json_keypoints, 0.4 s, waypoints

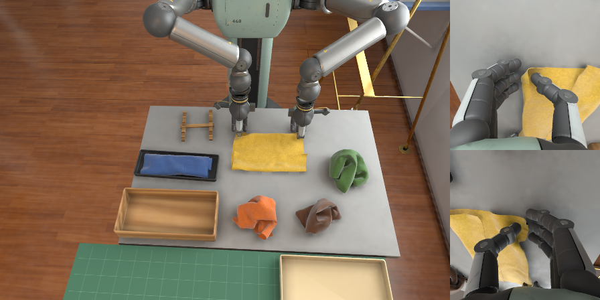R 487 -36 802, 20 -1 -98, -98 0 -20, 11, tips 0 -15 145, 23 11 147, 0 13 147, -23 12 147. L 489 198 798, 3 1 -100, 100 0 3, 16, tips 0 19 145, 23 -15 147, 0 -15 147, -23 -17 146. Base. Camera 1269 -16 1870, -54 -6 -84, -5 100 -4
{"right": {"points": [463.5, -35.2, 919.4, 502.5, -36.0, 804.9, 472.4, -36.0, 798.8], "thumb": [0.0, -15.5, 144.8], "index": [23.0, 10.5, 147.2], "middle": [0.0, 13.0, 146.8], "ring": [-23.0, 11.7, 147.0]}, "left": {"points": [484.8, 197.2, 918.3, 506.6, 198.4, 798.9, 471.0, 198.5, 797.7], "thumb": [0.0, 18.7, 144.9], "index": [23.0, -14.8, 146.9], "middle": [0.0, -14.6, 146.8], "ring": [-23.0, -16.8, 146.4]}, "base": [0.0, 0.0, 0.000]}

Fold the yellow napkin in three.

{"right": {"points": [464.7, -35.5, 918.1, 499.7, -36.3, 802.9, 480.1, -36.4, 798.7], "thumb": [0.0, -7.7, 144.8], "index": [23.0, 1.1, 146.7], "middle": [0.0, 4.6, 146.8], "ring": [-23.0, 2.4, 147.0]}, "left": {"points": [484.6, 199.0, 917.2, 498.0, 200.2, 797.5, 476.9, 200.2, 797.0], "thumb": [0.0, 11.0, 144.9], "index": [23.0, -5.5, 146.9], "middle": [0.0, -6.9, 146.7], "ring": [-23.0, -8.9, 146.4]}}
